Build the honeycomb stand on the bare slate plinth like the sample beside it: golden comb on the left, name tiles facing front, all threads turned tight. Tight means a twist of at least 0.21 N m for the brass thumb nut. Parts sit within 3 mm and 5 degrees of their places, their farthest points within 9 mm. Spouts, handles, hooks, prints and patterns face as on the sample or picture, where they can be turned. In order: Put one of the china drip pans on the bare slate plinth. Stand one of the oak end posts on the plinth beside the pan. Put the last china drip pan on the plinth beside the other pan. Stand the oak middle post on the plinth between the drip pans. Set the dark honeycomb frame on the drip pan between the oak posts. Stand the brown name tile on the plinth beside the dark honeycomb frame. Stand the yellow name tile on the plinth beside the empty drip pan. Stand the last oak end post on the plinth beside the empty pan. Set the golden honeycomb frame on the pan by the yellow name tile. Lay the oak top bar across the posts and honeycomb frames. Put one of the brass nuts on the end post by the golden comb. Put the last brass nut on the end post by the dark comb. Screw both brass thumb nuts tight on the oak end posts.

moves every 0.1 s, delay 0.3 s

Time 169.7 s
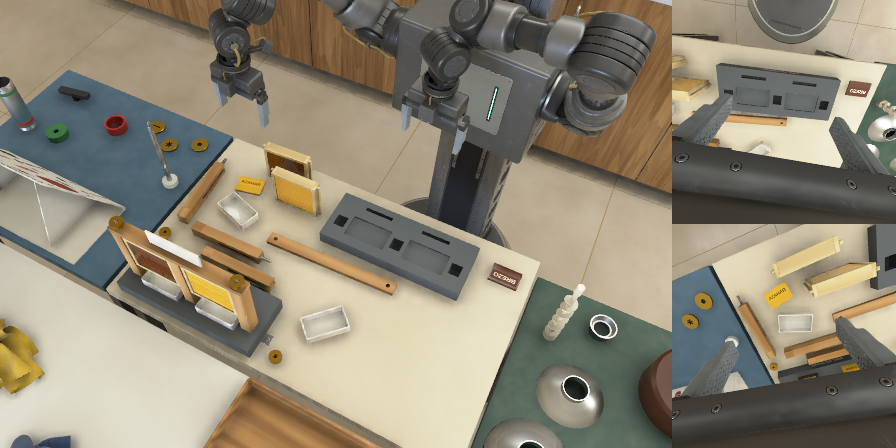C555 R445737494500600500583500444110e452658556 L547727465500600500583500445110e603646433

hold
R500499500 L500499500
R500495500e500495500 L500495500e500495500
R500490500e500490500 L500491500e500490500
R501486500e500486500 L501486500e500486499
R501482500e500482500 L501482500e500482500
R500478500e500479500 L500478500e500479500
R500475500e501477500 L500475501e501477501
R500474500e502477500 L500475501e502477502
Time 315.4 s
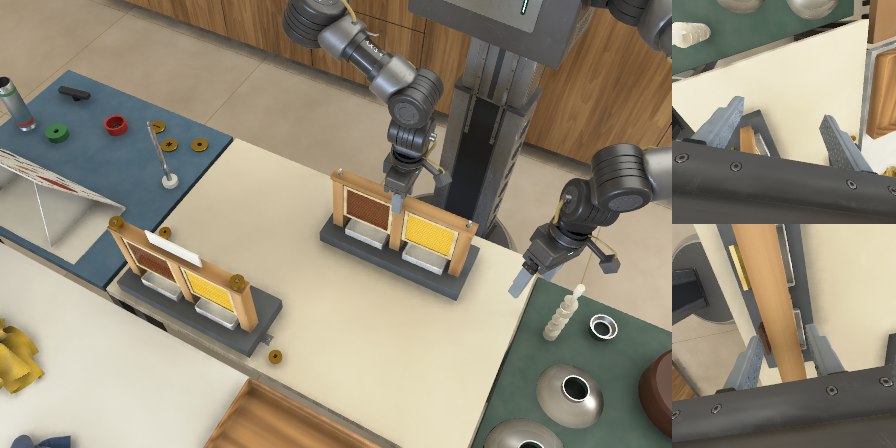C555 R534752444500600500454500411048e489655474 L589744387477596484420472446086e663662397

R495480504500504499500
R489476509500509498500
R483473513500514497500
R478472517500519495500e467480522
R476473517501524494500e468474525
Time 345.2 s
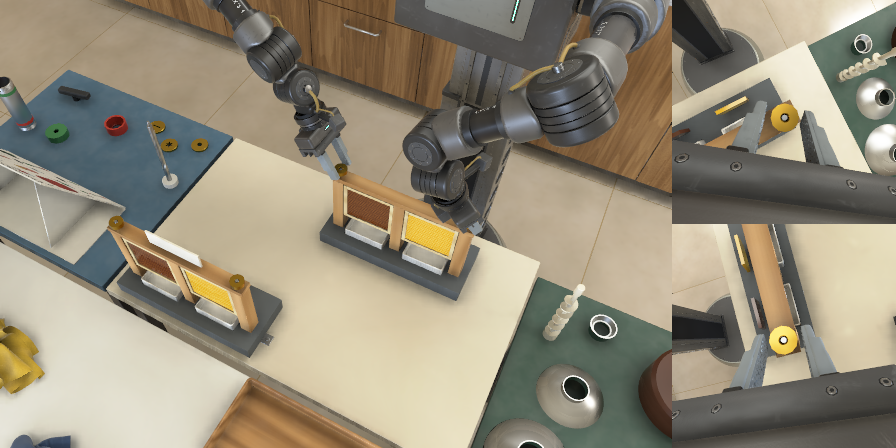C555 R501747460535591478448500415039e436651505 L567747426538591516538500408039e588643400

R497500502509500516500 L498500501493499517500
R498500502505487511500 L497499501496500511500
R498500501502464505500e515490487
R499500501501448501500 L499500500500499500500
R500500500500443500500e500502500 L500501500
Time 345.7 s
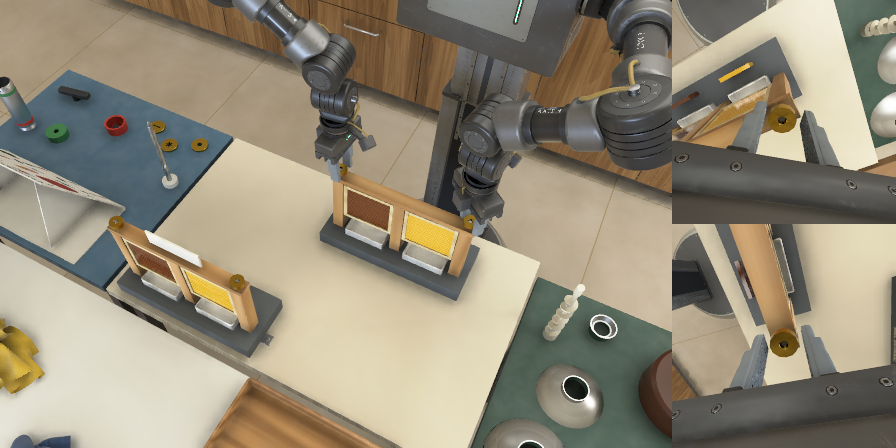C555 R501748461502600498450500414039e455641482 L567748426502600501539500408039e604643393

R500500500500441500500
R500500501500441500500
R500500500500454500461 L500500500500500500461
R501500500500477500500
hold
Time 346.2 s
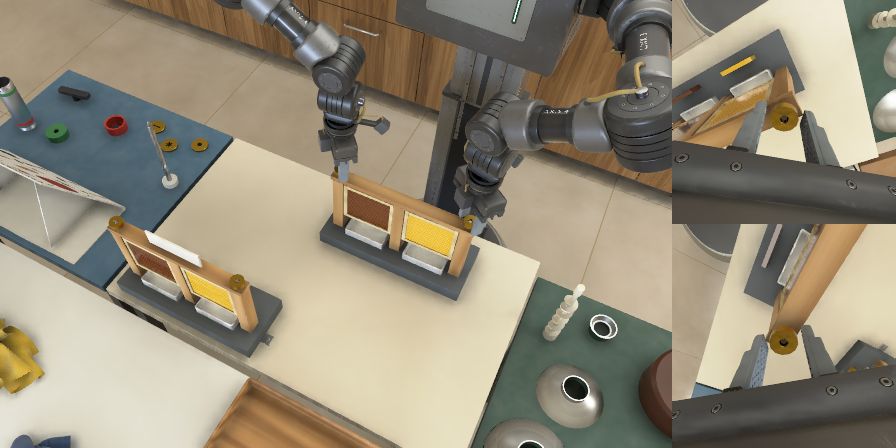C555 R500748461500600500542500409039e457640481 L566748426500600500540500408039e604644393

hold
hold
hold
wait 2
R500500500500522500500 L500500500500522500500
R500500500500544500500 L500500500500544501500
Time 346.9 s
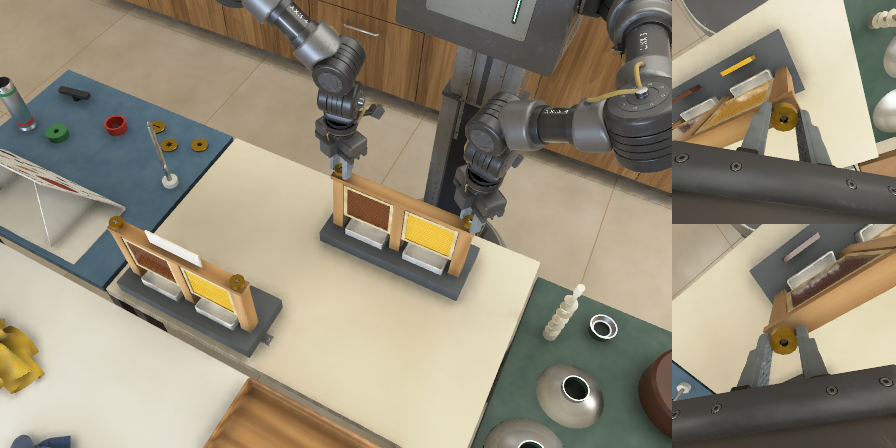C555 R500748461500600500568500426028e457640481 L567748426500600500540500408028e604644393

R500500500500552500500 L500500500500553501500e499496501
R500500500500553500500 L500500500500553500500
R500500500500554500500 L501500500500554500500
R500500500500553500500e497504502 L501500500500554500500e496495502
R500500501500554500500 L501500500500554500500
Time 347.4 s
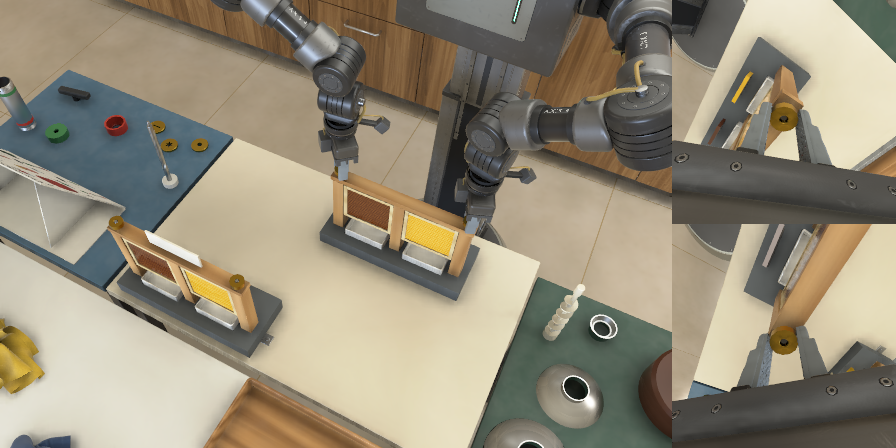C555 R500748461500600500503500400028e456642482 L566748426500600500470500405028e604642393

R501500501500554500500 L500500501500554500500
R501500500500554500500 L500500501500554500500
R500500500500554500500e498504501 L500500500500554500500e502504499
R500500500500554500500 L501500500500554500500
R501500500500553500500 L501500500500553500500
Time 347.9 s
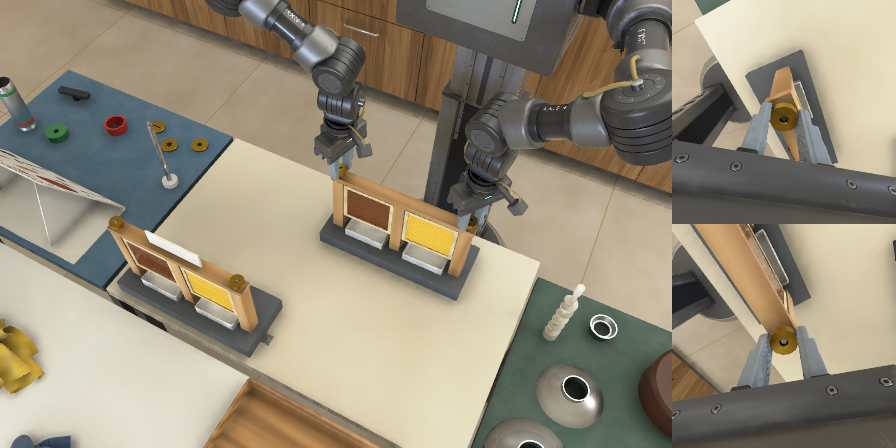C555 R500748461499600500418500442028e454646482 L566748426500600500404500473028e603641394

R501500500500553500500e497505502 L501500500500554500500
R500500500500554500500 L500500500500554500500
R500500500500553500500 L500500500500553500500
R500500500500554500500e498504502 L500500500500554500500
R501500500500553500500 L501500500500554500500e500501500
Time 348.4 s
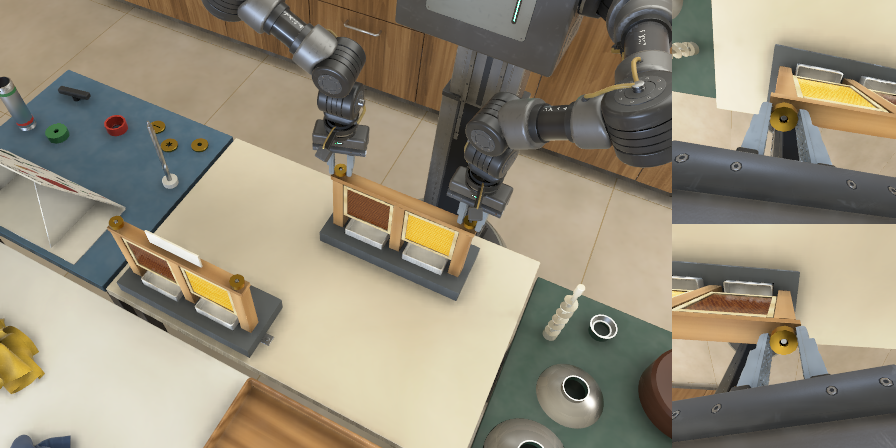C555 R500748461500600501407500537028e453648483 L566748426500600500425500566028e603641394

R501500500500553500500 L501500500500553500500e503505498
R500500500500553500500 L500500500500553500500
R500500500500554500500 L500500500500554500500
R500500500500554500500 L500500500500554500500
R500500500500554500500e497504502 L500500500500554500500
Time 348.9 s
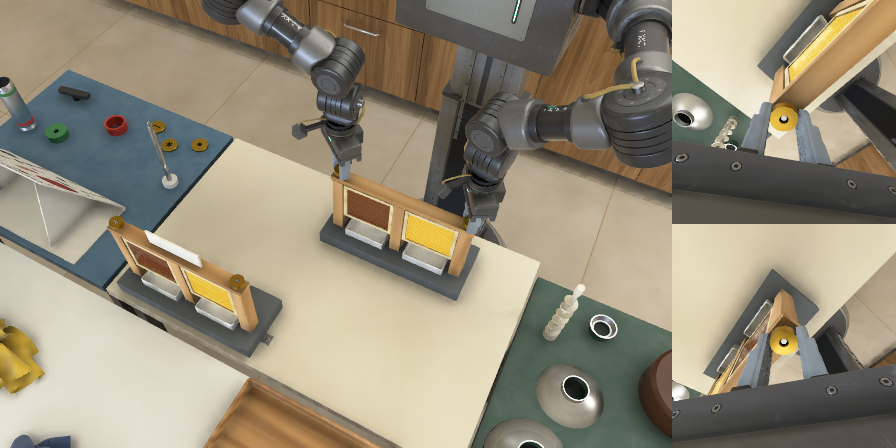C555 R500748461500600501479499598028e452651484 L567748426500600500514500599028e604642394

R500500500500554500500 L500500500500554500500
R501500500500554500500 L500500500500554500500e498495501
R501500500500554500500e500501500 L501500500500555500500e501501500
R500500500500554500500e503492497 L501500500500554500500e503507499
R500500500500554500500 L501500500500554500500
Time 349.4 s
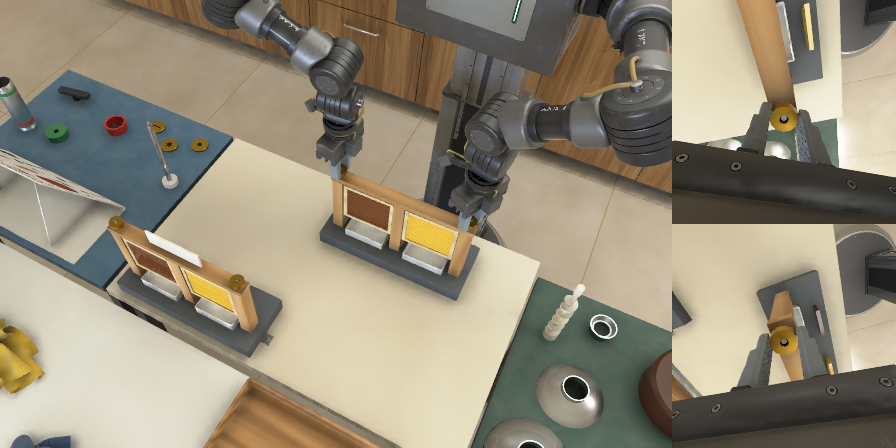C555 R500748461500600500571500571028e451654485 L566748426500600500590500543028e603641394

R501500500500550500500 L500500500500551500500
R500500500500531500500e501502500 L500500500500532500500
R500500500500512500500
hold
hold
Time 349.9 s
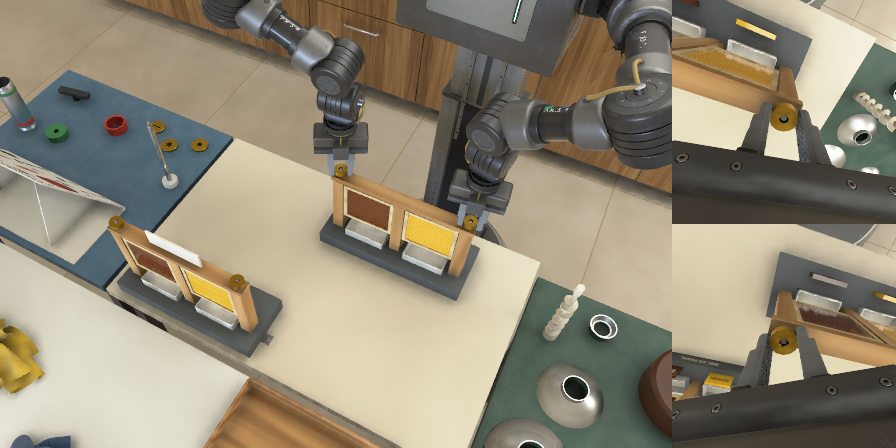C555 R500748461500600500600500493028e451653485 L567748426499600500591501458028e604642393

R500500500500499500511 L500500500500500500511
hold
R500500501500500500500
hold
R500500500500496500500 L500500500500496500500
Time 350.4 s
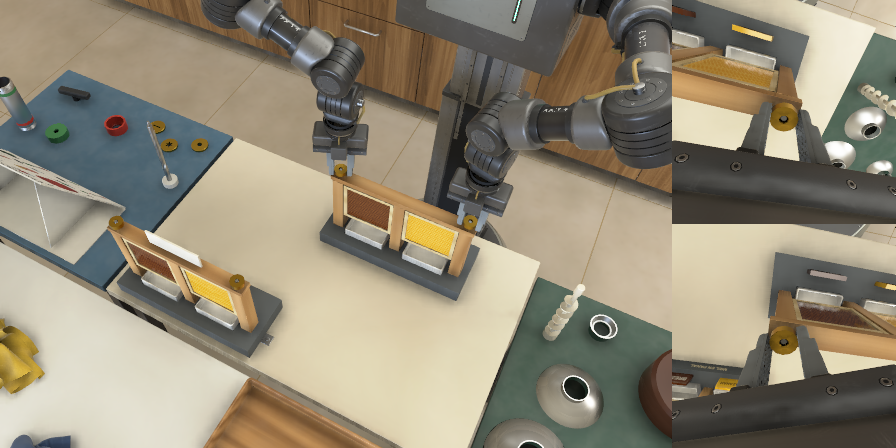C555 R500748461500600500600500491039e451653485 L567748426499600500590500457035e604642393

R500500500500476500500 L500499500500476500500
R500500500500454500500 L500499500500454500500
R501499500500443500500e502493498 L501500501500443500500e500503500
R501499500500441500500 L501501500500440500500
R500500500500441500500 L500500500500440500500
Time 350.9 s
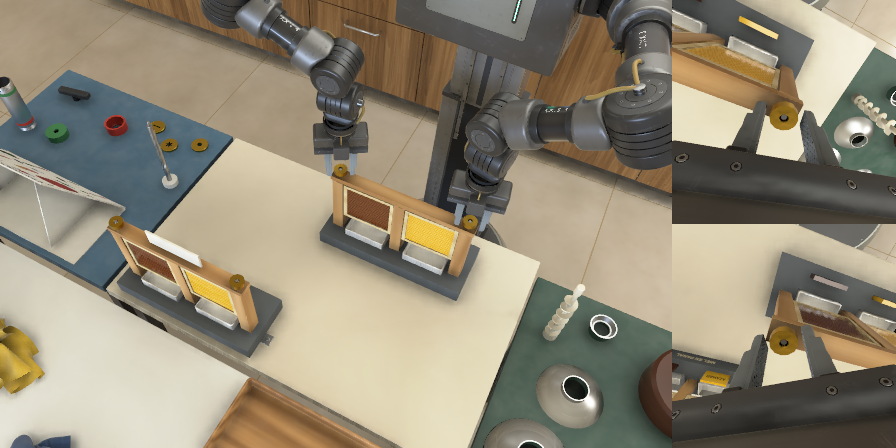C555 R500748461500600500597500524039e451653485 L566748426499600500599501489039e604643393

R500500500500441500500e502492498 L500500500500440500500
R500500500500441500500 L500500500500440500500
R500500500500441500500 L500500500500441500500e502503499
R500500500500440500500 L500500500500440500500
R500499501500441500500e503493498 L500499500500441500500e502502499
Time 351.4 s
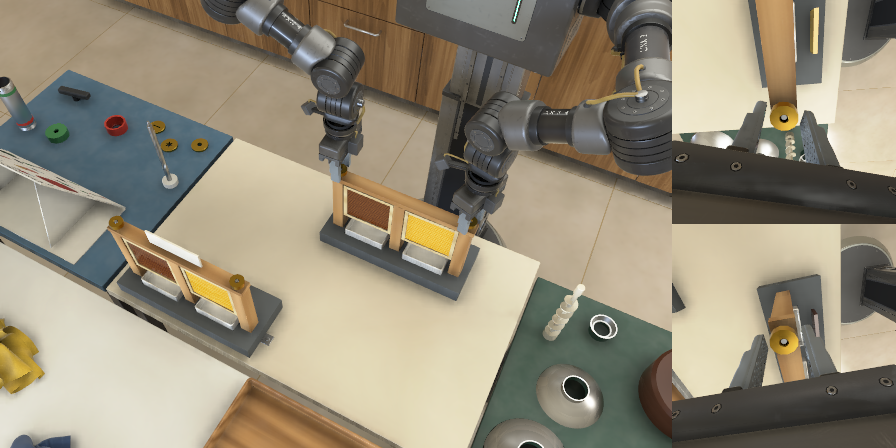C555 R500748461500600500524500597039e453649484 L566748426500600500555500584039e605645393

R500499501500441500500 L500500501500440500500
R500500500500442500500 L500500501500441500500
R500501500500441500500e503493498 L500500500500441500500e501503499
R500500500500440500500 L500500499500440500500
R500499500500441500500 L500500500500440500500
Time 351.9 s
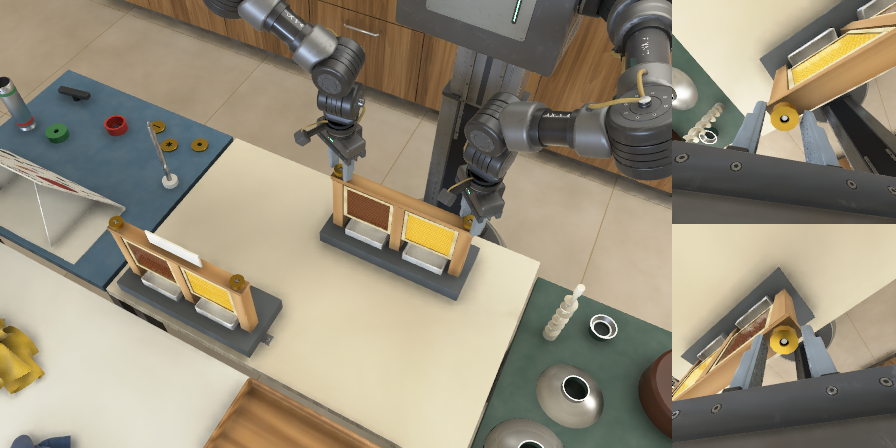C555 R500748461500600500425500566039e454646483 L567748426500600500450500587039e606648392

R500500500500442500500e503493498 L501500501500441500500e501503500
R500500500500441500500 L500500501500440500500
R500500501500441500500 L500500500500440500500
R500499500500440500500 L500500500500440499500
R500500500500441500500e504492498 L500500500500441499500e499501500
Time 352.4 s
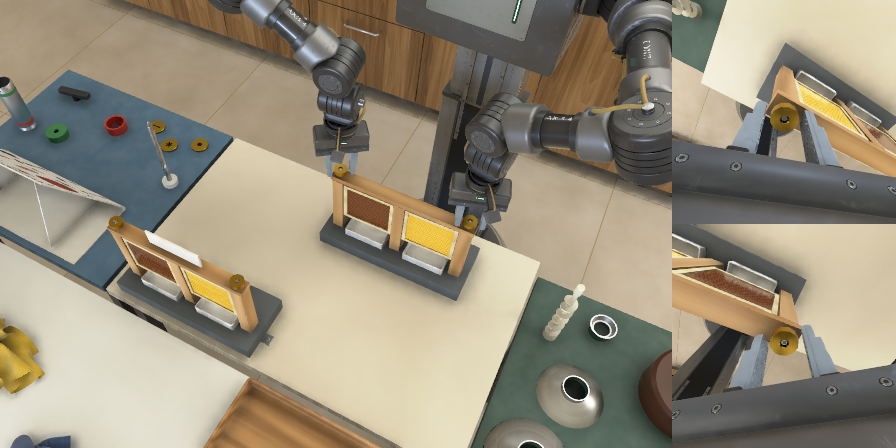C555 R500748461499600500407499464039e456642481 L567748426500600500400500495039e607649392

R500500500500442500500 L500500500500441500500
R500500500500441500500e497504502 L500499500500441500500
R500499500501441500500 L500499500500441500500
R500500500501441500500 L500500501500441500500
R500500500500442500500 L500500501500441500500e499502501
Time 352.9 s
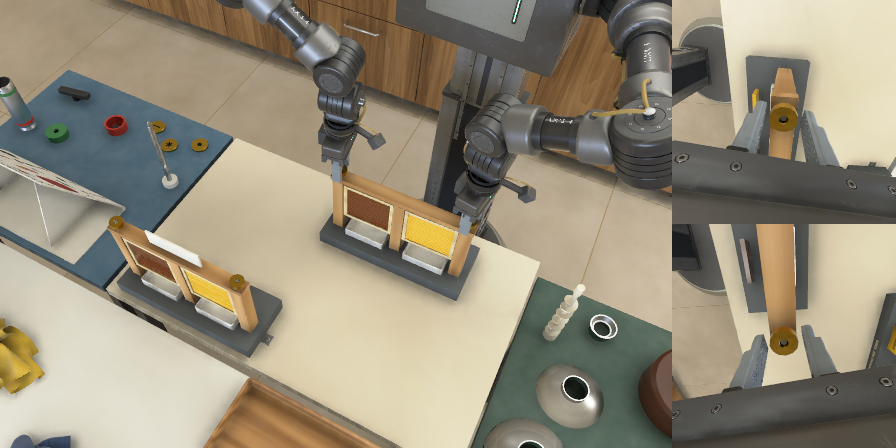C555 R500748461499600499489499401039e457641481 L567748426500600500459500409039e608651391

R501500500500445500461 L501500500500444500461
R501500500500465500500 L500500500500465500500
L500500500500487500500
R499500500500498500500
L500500500500500500500
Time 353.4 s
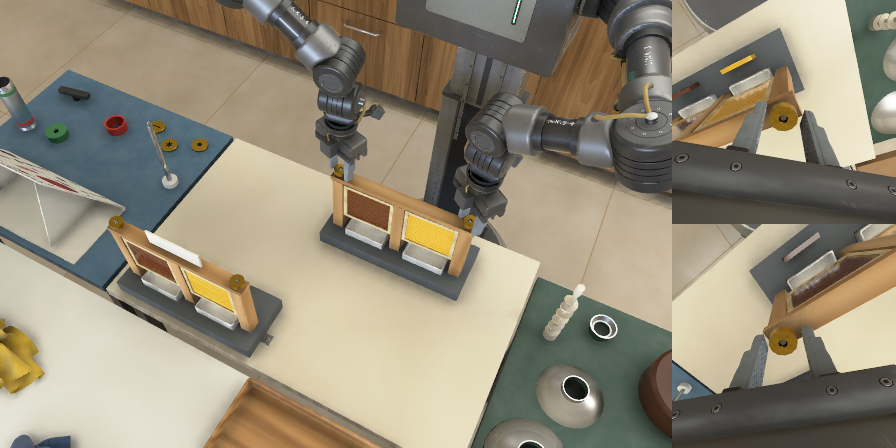C555 R501748461500600500574500433030e457640481 L567748426500600500551500414029e609653391

hold
hold
R500500500500523500500 L500500500500523500500
R500500500500545500500e499503500 L500500500500545500500
R500500500500554500500 L500500500500554500500
